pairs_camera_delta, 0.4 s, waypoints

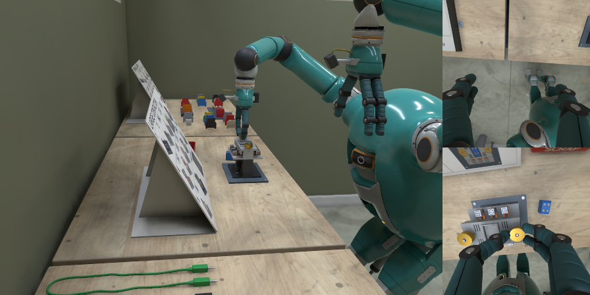R 70 -48 1150, -3 95 32, -7 -32 94, 19, tips 0 -19 146, 12 17 146, -12 18 147. L 279 -60 734, -3 95 32, -15 -32 94, 126, tips 0 75 145, 12 -74 147, -12 -74 147. Base. Camera 443, 3 -95 -32

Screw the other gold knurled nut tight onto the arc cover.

R: position x=+1 y=+0 z=+1 rotation rx=+0.9 ry=-45.5 rz=-15.6 grip=+4 thumb thumb_x=+0 thumb_y=-2 thumb_z=+0 index index_x=+0 index_y=+2 index_z=+0 middle middle_x=+0 middle_y=+2 middle_z=+0 | L: position x=+0 y=+0 z=+0 rotation rx=+0.2 ry=+0.0 rz=+0.1 | base forward=+0 left=+0 turn_left=+0.0
